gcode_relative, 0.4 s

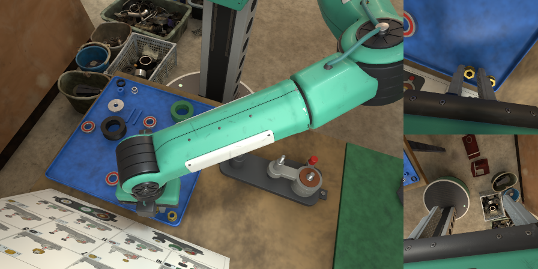R 398 -380 1161, 0 0 -100, 0 -100 0, 110. L 683 163 860, 0 0 -100, -38 92 0, 23. Camera 822 317 1472, -48 -20 -85, -44 89 4

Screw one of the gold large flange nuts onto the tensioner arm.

T2 G91 G1 X-0.3 Y-0.6 Z7.0 A0.0 B0.0 C0.0 S0.0
